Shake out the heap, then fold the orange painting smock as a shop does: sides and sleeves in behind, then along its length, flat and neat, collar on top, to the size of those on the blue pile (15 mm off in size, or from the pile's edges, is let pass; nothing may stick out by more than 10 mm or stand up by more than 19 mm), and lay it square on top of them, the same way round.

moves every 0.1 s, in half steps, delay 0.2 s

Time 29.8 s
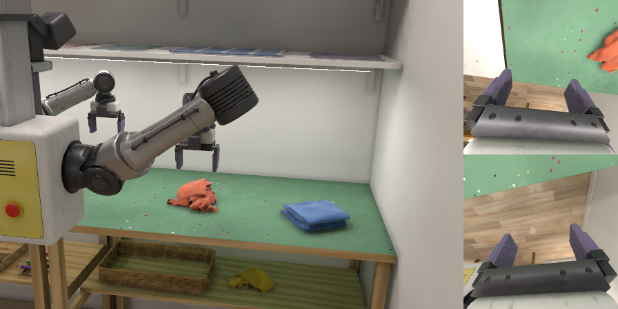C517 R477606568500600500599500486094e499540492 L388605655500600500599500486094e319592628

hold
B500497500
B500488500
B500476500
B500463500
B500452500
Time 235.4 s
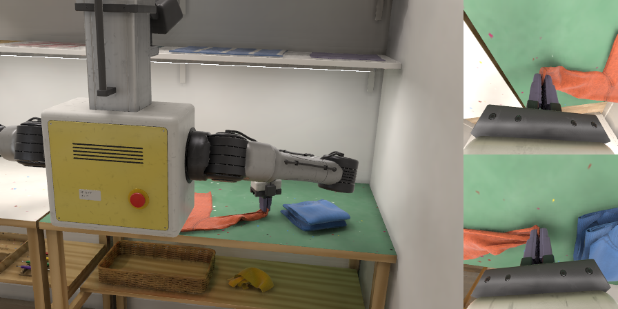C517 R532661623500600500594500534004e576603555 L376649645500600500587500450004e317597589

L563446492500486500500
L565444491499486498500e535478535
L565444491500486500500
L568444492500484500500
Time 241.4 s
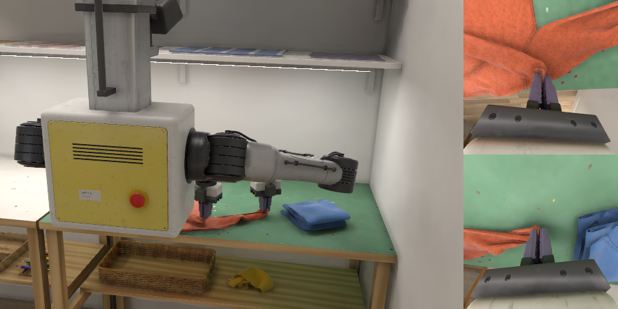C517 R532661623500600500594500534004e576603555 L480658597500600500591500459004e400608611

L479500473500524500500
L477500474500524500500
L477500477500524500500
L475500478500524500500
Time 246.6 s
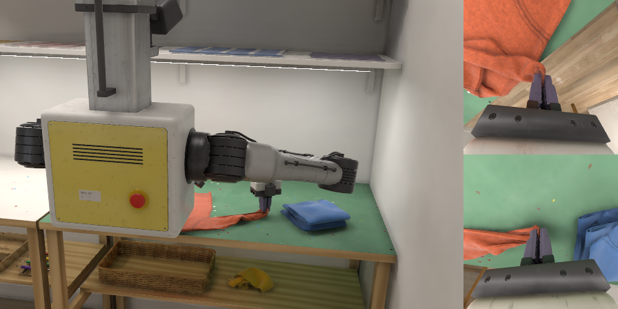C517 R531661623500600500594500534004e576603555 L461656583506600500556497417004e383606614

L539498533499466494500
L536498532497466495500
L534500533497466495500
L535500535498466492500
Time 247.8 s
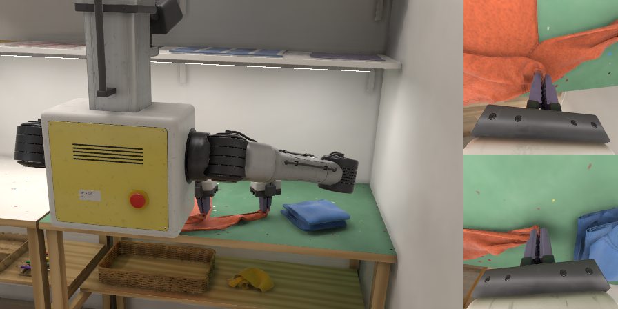C517 R532661623500600500594500534004e576603555 L482656604518598500595483475004e392611612

L519502535494468494500e508502498
L517504536494468494500
L518504538494466494500
L517506536493466492500
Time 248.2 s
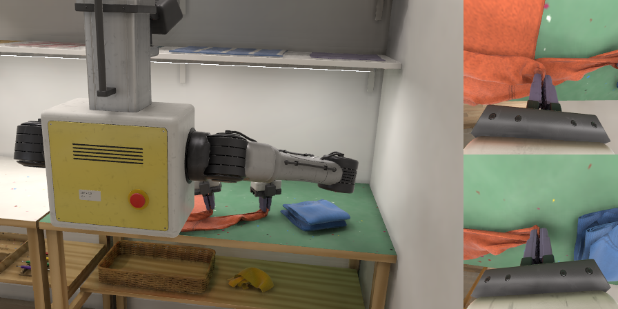C517 R532661623500600500594500534004e576603555 L486656612522598500598478499004e394613611

L516506537491468494500
L516506537491468494500
L513506537491466494500
L513508537491466494500
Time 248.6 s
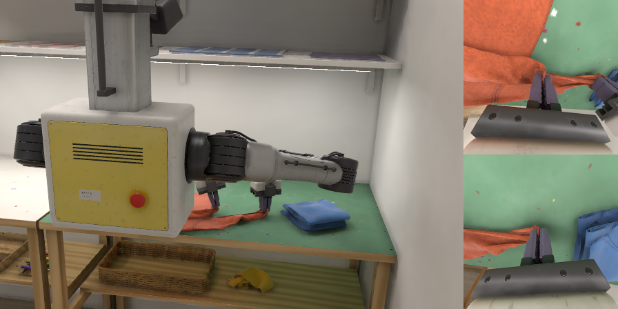C517 R531661623500600500594500534004e576603555 L489657620526597500594475524004e396615610

L508508537491468494500
L509508534492470495500
L506506522495482496500
L502502508
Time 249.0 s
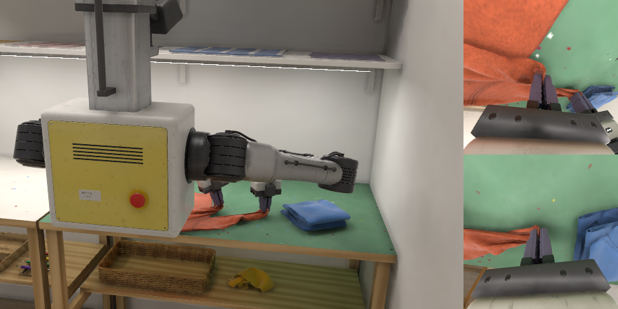C517 R531661623500600500594500534004e576603555 L492659629530595501582474550004e399617608

L498500501500498500500
hold
hold
L494488506505514501500
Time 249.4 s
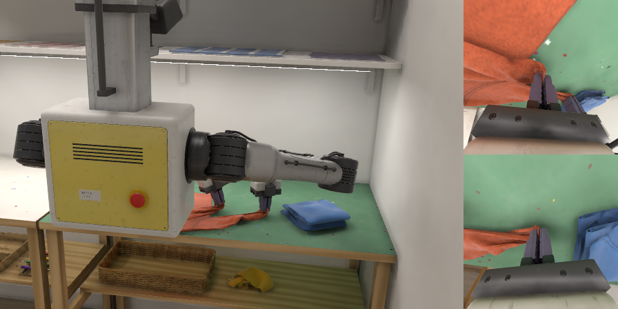C517 R531661623500600500594500534004e576603555 L492659630531595501580473553004e399618608

L486474511509528504500e492472514
L481468514510532505500e489466516
L481470514509532506500
L481474514509534506500
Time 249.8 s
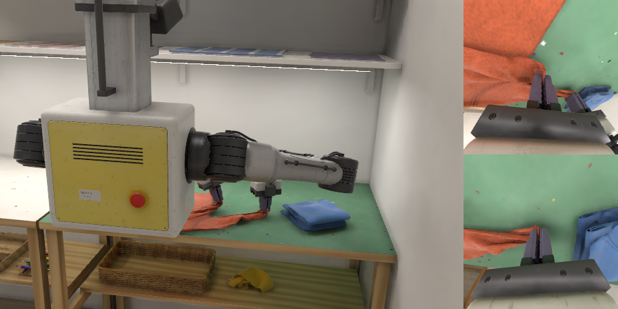C517 R532661623500600500594500534004e576603555 L490656631529596501587473541004e398615609

L479474515508534505500
L477472516508534505500
L476472519509534506500
L474472518509534506500
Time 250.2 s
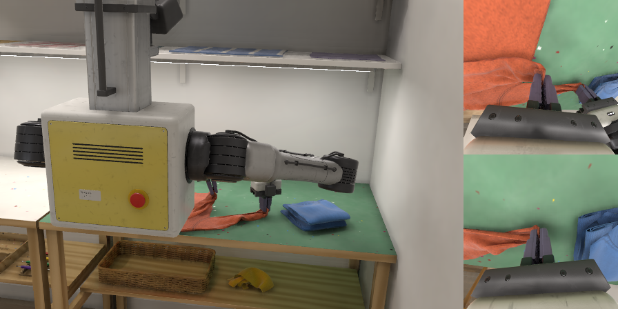C517 R532661623500600500594500534004e576603555 L485649635525597501596475514004e395608612

L470472520508532505500
L469472521508532505500
L467470522508534505500
L465472523506534506500
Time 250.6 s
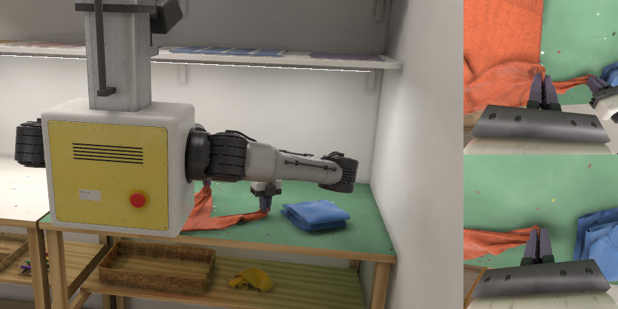C517 R532661623500600500594500534004e576603555 L480644638522598501597478492004e392604614

L465476523506534506500
L467482522506534506500e481476507
L467488522506534506500e480478505
L467496522506534506500
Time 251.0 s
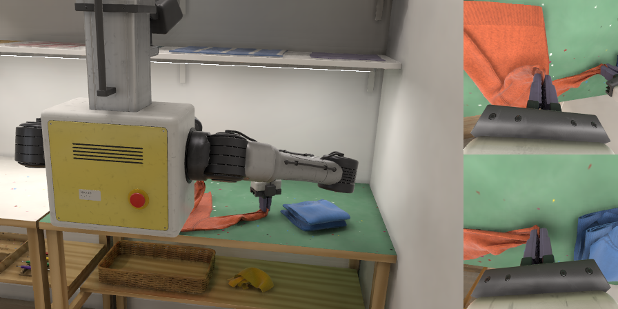C517 R532661623500600500594500534004e576603555 L473638643518598501593483467004e388600615

L467504522505534504500
L467512522505534504500
L469516521506534506500
L469520521504534507500
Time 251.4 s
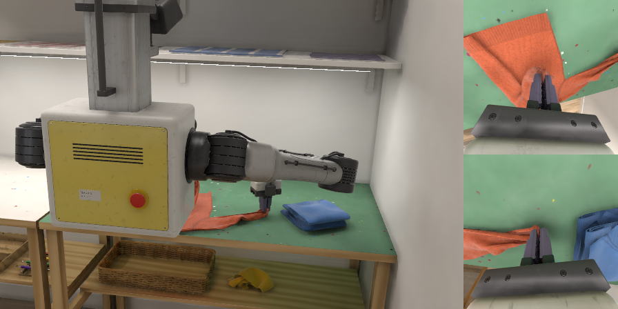C517 R532661623500600500594500534004e576603555 L465638649515599500580488441004e383597616

L470522523503532505500
L471526522503534505500
L470526520505534504500
L472526519503534505500
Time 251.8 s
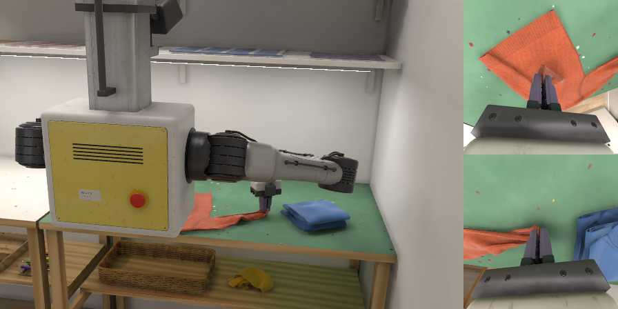C517 R531661623500600500594500534004e576603555 L458643654511599500564493423004e381598616

L472528519503534505500
L474528518503534505500
L475528517503534505500
L478528518503534505500e501498502
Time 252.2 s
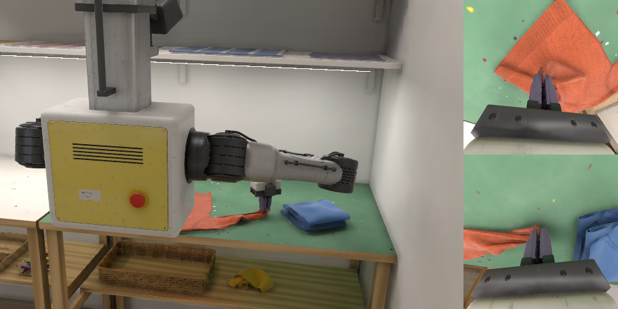C517 R532661623500600500594500534004e576603555 L453648657507600500545497411004e379599616

L478530518501534506500
L478530518501534506500
L481534514500534504500
L481536514500534504500
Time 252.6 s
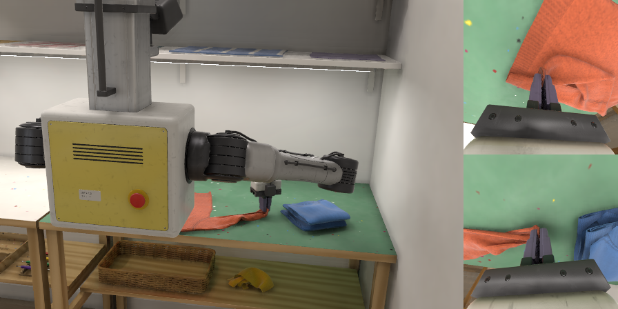C517 R532661623500600500594500534004e576603555 L448655661503600500518500402004e379600616

L482536513500532504500
L489522509502520503500
L496508505501508502500
hold
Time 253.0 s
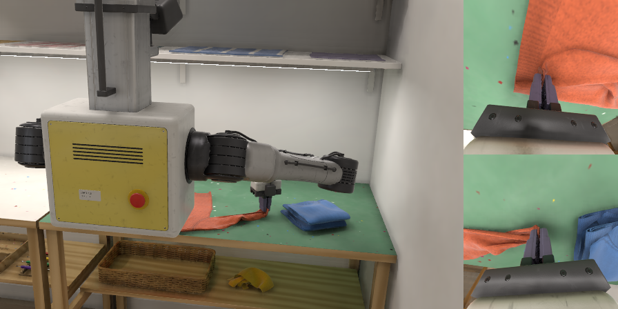C517 R532661623500600500594500534004e576603555 L444662664500600500498500400004e380602615

L500500500
hold
hold
L499508494
L495514489
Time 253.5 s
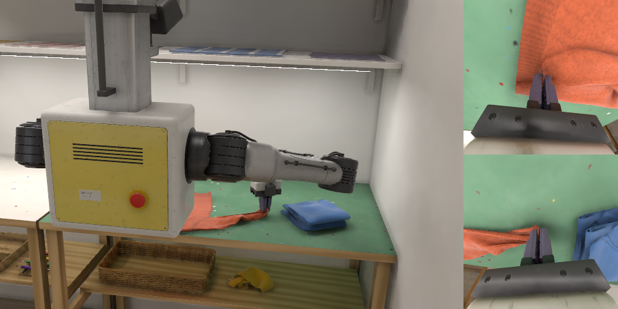C517 R532661623500600500594500534004e576603555 L444662664500600500496500400004e380602615

L495516489
L498510492500500500526
hold
hold
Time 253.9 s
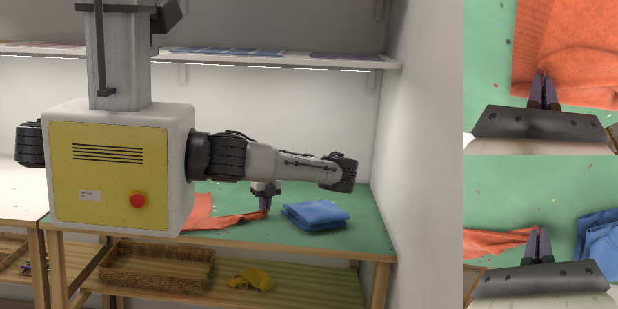C517 R531661623500600500594500534004e576603555 L443665662500600500496500400004e379604615

L500502500
hold
hold
hold
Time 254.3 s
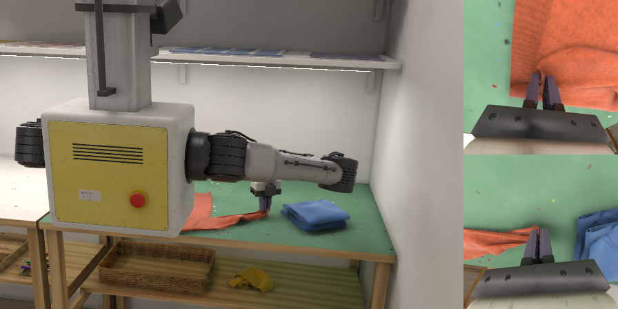C517 R532661623500600500594500534004e576603555 L443665662500600500496500400016e379604615

hold
L501500502
L501498513
L501498525
L503496531
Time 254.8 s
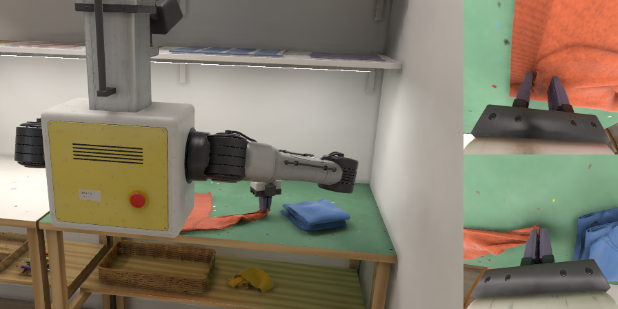C517 R531661623500600500594500534004e576603555 L443665662500600500496500400030e379604615

L503494531500498500497
L501488521500494500508
L497480507500490500506
L495466499502486499500
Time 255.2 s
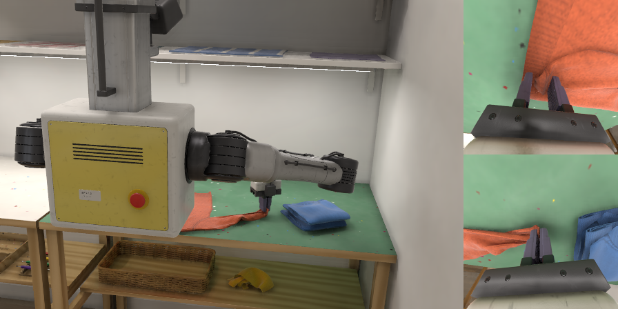C517 R532661623500600500594500534004e576603555 L444664668500600500497500400030e384604615

L495454496500486500500
L496444493500486500500e482466509
L497444490500486500500
L496462493
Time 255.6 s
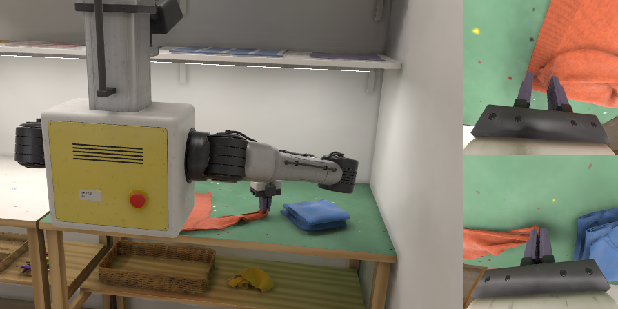C517 R531661623500600500594500534004e576603555 L443656668500600500507500400027e381599616

hold
hold
L502500499
hold
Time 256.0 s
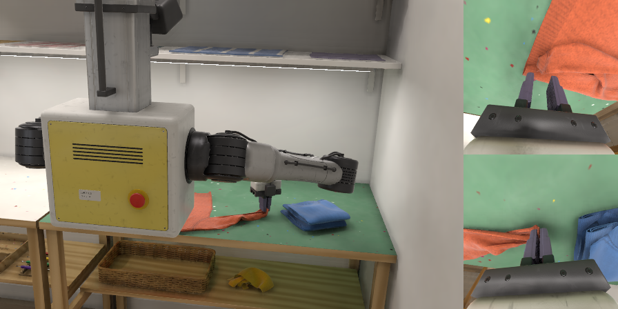C517 R531661623500600500594500534004e576603555 L442650667500600501512501401026e379596616

hold
hold
L499496479500482500500
L500492458500466500497
L497492448500460500500
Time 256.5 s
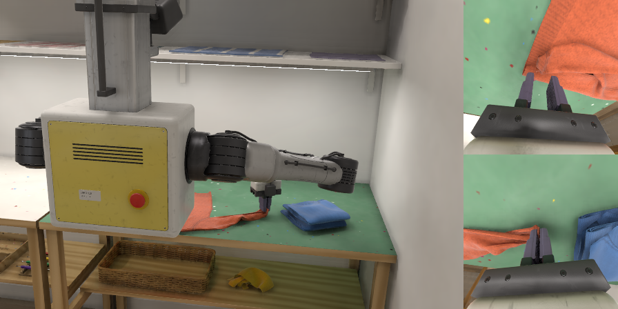C517 R531661623500600500594500534004e576603555 L442650667500600500512500401026e379596616

L497494448498460501500
L498496450498460501500
L499496449499460498496
L497496448499460498500
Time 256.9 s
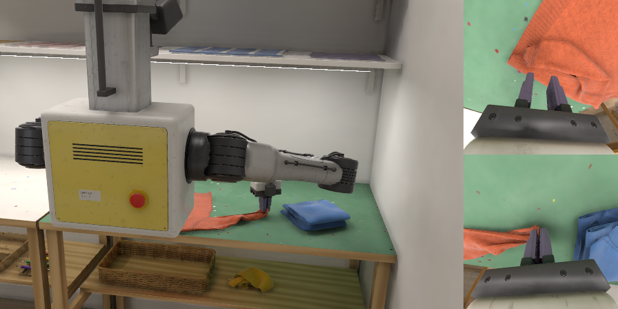C517 R531661623500600500594500534004e576603555 L442648657500600501538501408024e372597616

L497498448500460500500
L498500450498460501500
L499500449498460501497e484504496
L499498449500460500500e484504496
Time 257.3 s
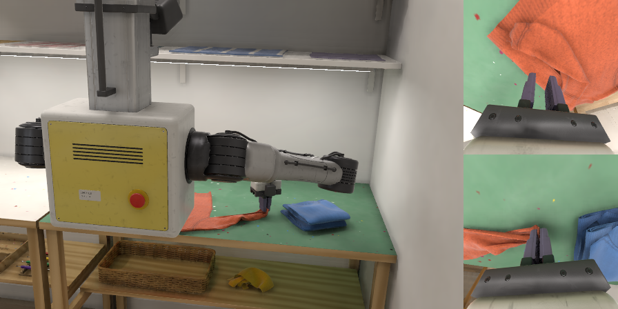C517 R531661623500600500594500534004e576603555 L442647646500600501563500423020e366599615

L498500450500460500500e484504496
L497502448499460498500e485510495
L497504448500460500497
L499508449498460501500
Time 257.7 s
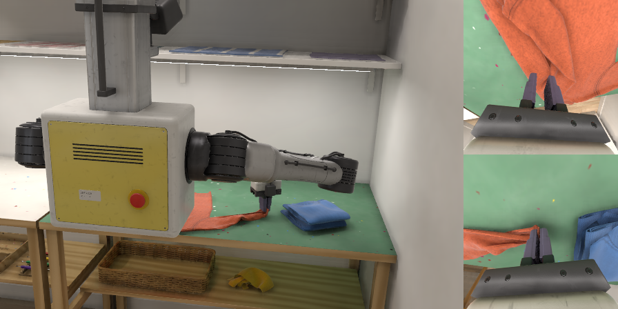C517 R531661623500600500594500534004e576603555 L441647634500600501585500447017e362600613

L499510449498460501500
L499514449500460500500
L498518450500460500497
L498520450500460500500
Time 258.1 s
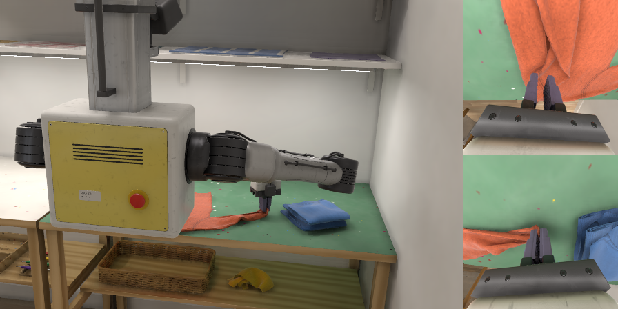C517 R532661623500600500594500534004e576603555 L441649623500600500597500475014e360604612

L497522448499460498500
L497524448500460500500
L498526447498460501500
L499526449500460500500
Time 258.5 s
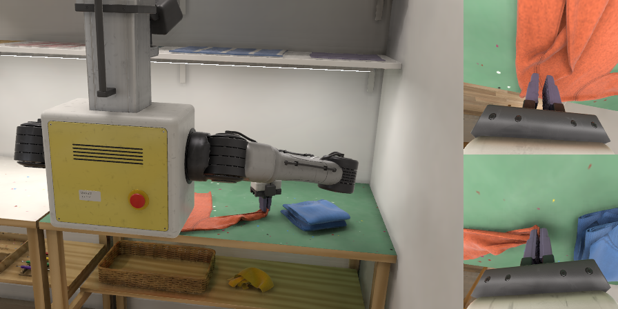C517 R532661623500600500594500534004e576603555 L440653614500600501600500500011e359609610

L500526453500462500503
L498518471500476500500
hold
hold
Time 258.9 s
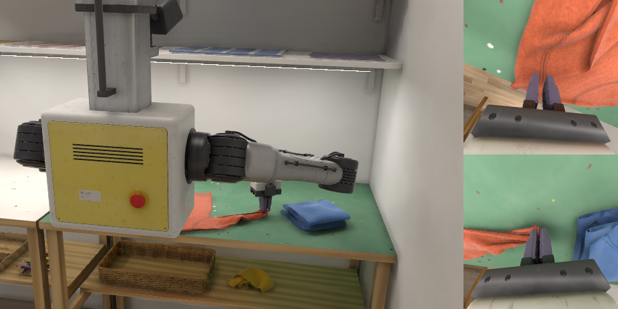C517 R532661623500600500594500534004e576603555 L440659602500600500595500531011e359617607

L501498502500500500495
hold
hold
L500500500
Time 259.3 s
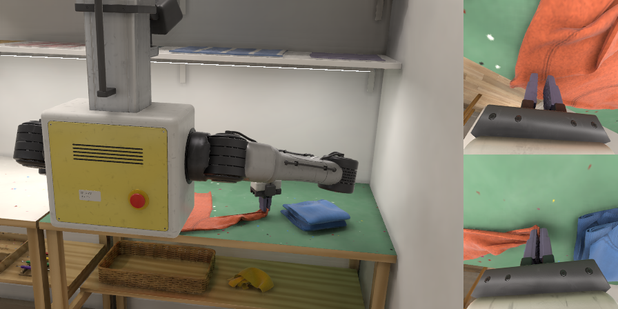C517 R531661623500600500594500534004e576603555 L440659602500600500595500533014e359617607

hold
hold
L500518500
L503534501e501510495
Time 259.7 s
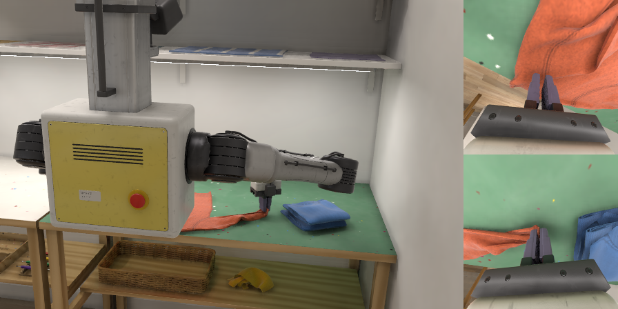C517 R532661623500600500594500534004e576603555 L440659602500600500595500533008e359617607

L503536501e501510495
L502524499
L496514498
L492506498
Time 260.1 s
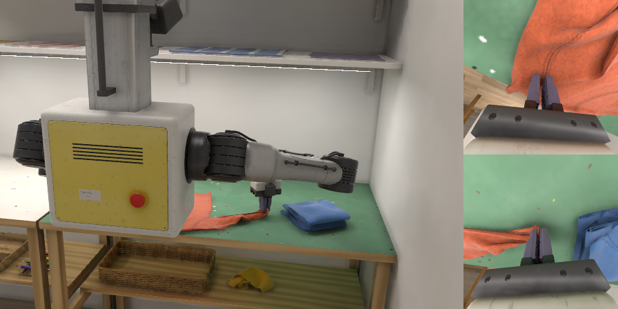C517 R532661623500600500594500534004e576603555 L440664602500600500595500533008e359618606

L489502497
L486500497
L485500495
L484500493
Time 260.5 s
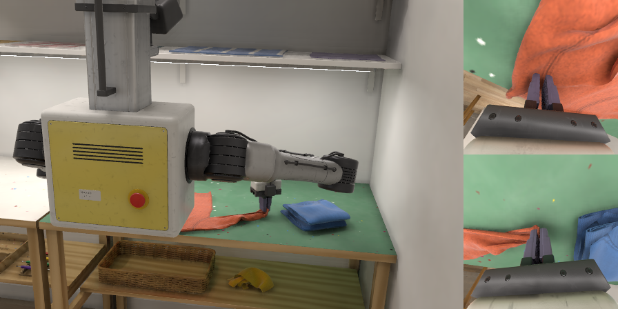C517 R532661623500600500594500534004e576603555 L439666601500600500595500533008e358619605

L481500493
L481500495
L488502496
hold
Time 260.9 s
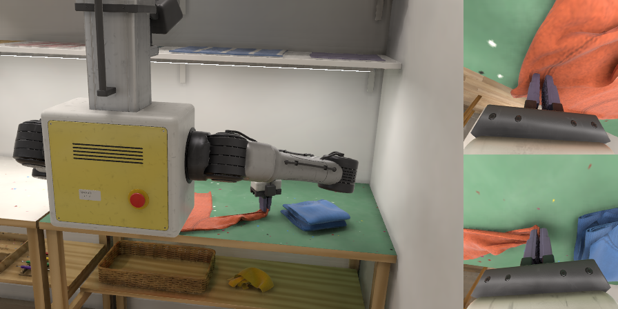C517 R532661623500600500594500534004e576603555 L436666600500600501595500533008e354619604

L500500500
hold
hold
L490500495
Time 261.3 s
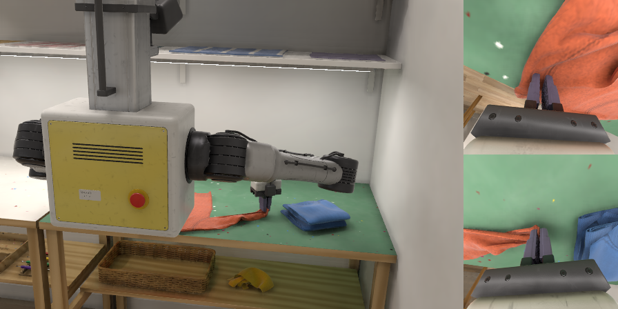C517 R532661623500600500594500534004e576603555 L434666600500600500595500533008e353619604

L479500489
L474502488
L478502490
L482500494
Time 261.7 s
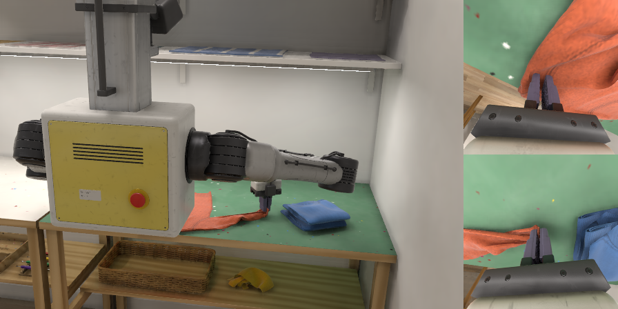C517 R531661623500600500594500534004e576603555 L431666598500600501595500533008e349619603

L489498497
L492488498
L491476501500502500500
L487468506500510500500
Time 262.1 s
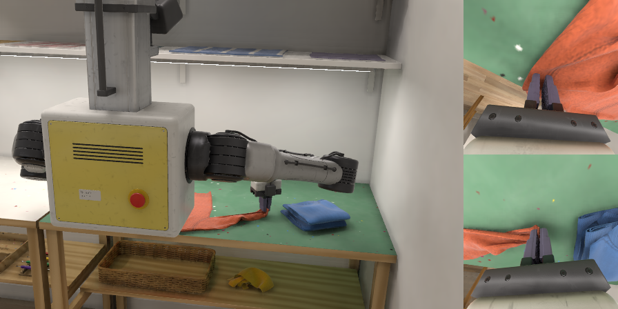C517 R532661623500600500594500534004e576603555 L428666597500600500595500533008e347619602

L479464512500520500500
L464458522500526500500
L449456528498528501500
L436452537498528501500e438444486
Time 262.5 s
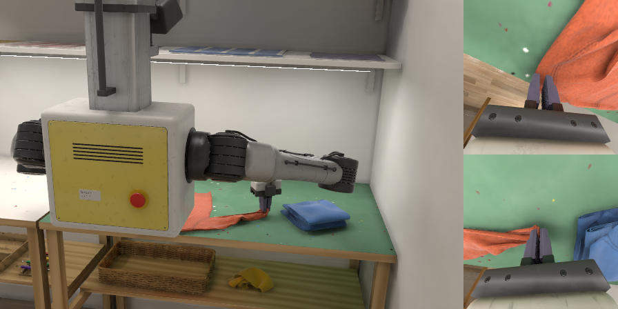C517 R532661623500600500594500534004e576603555 L423658600500600501598500521008e342612602

L431452540500524500500e436442480
L454468528500514500500e457466484
L485490509500506500500
hold
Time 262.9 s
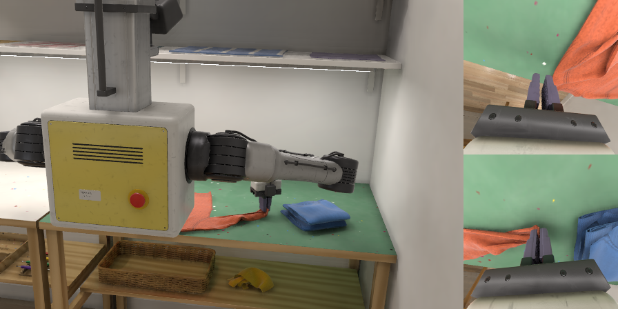C517 R531661623500600500594500534004e576603555 L411649607500600500600500505008e332604599

hold
hold
hold
R480482502500506500500 L469492514500506500500
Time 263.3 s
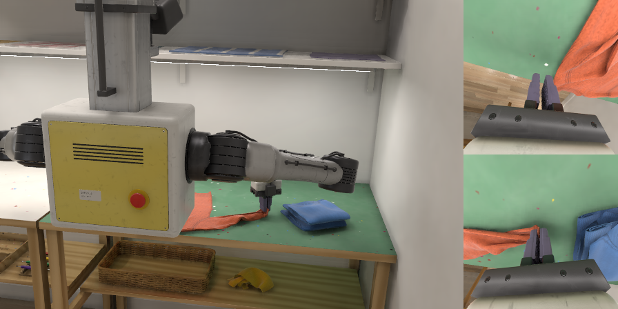C517 R532661623500600500594500534004e576603555 L411649607500600500600500503008e330603599

R459462506500512500500 L440482529500512500500
R444452508500514500500 L424478537500514500500
R441452507500514500500 L424478537500514500500
R446448507500516500500e480482536 L427480535500514500500
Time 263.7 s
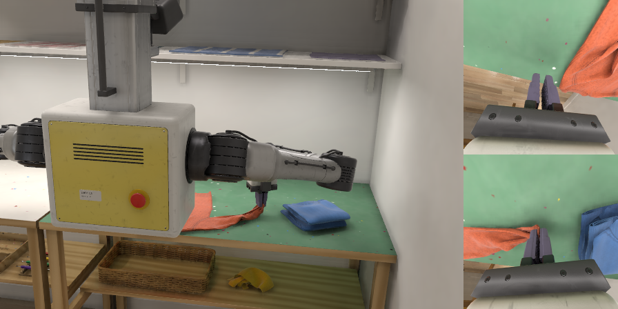C517 R526656624500600500596500529004e575603557 L403646611500600500600500498008e324600595

R446448507498516501500 L430480535500514500500
R442446509498516501500 L428480536500516500500
R438446510500516500500 L427480537500516500500
R435446509500516500500 L427480535501514502500
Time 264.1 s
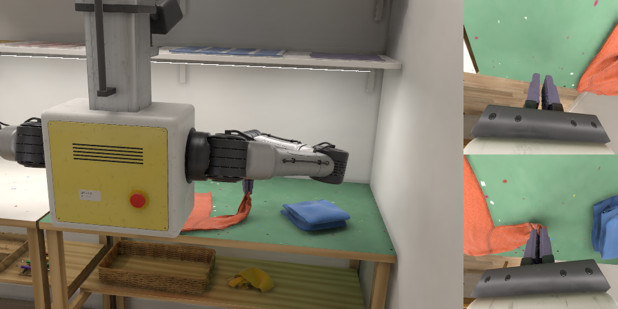C517 R514645625500600500598500517004e570600564 L388642618501600500599499487008e314595587

R435444509500516500500 L429478534501514502500
R435444509500516500500 L427478535500514500500
R434444510500516500500 L426480536500514500500e478478471
R431448509500516500500 L427480535500514500500
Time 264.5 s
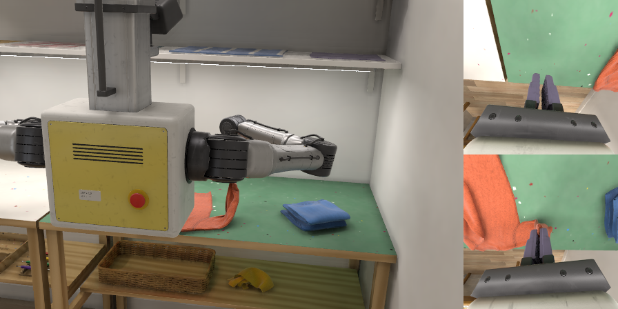C517 R501633627500600500600500506004e563597573 L372638626500600500597500476008e307591579

R431450509500516500500 L428480536501514502500
R431454509500516500500e450468542 L428480536500514500500
R429460510500516500500e451452539 L434480533500514500500
R429468510500516500500e449458536 L459488520
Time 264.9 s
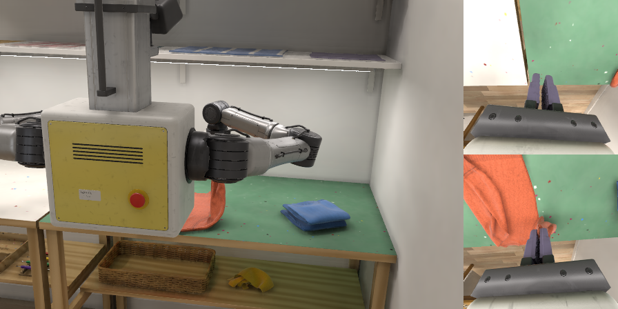C517 R484621629500600500600500493004e551590585 L355633634501600500594499465008e302586572

R428478509501516502500e444478534 L484496508501504502500
R429494503501516502500e448492529
R429506499500516500500
R426518498500516500500 L502498499
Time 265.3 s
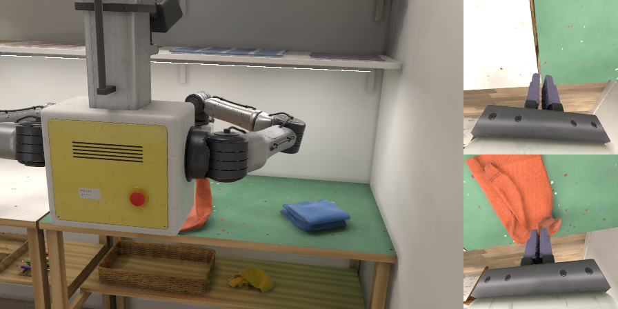C517 R469617631500600500598500481004e540585592 L349631637500600500592500461008e301586571

R425528496500516500500
R429538494500516500500
R428540490501514502500
R430544489501504502500
